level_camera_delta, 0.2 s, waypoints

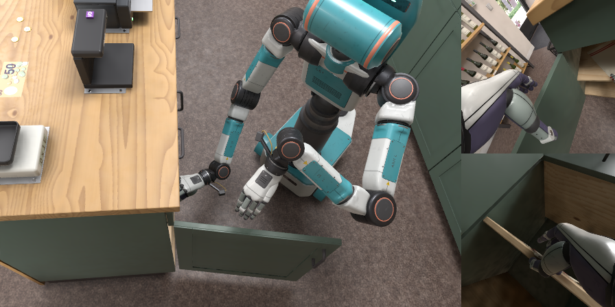R -98 1384 558, -69 57 -45, -48 -82 -32, 10, tips 18 38 122, 21 95 121, 5 31 94, -10 31 94, -21 31 87. L 151 1011 427, 1 100 0, 64 0 77, 93, tips 15 10 122, 21 -103 119, 4 -105 123, -13 -106 119, -28 -102 98. Camera 1769, 8 87 49, 100 -9 0

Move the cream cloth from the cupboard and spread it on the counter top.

R502498501500500500502t498499500i501502500m500501502r501498498l499500500 L500500500
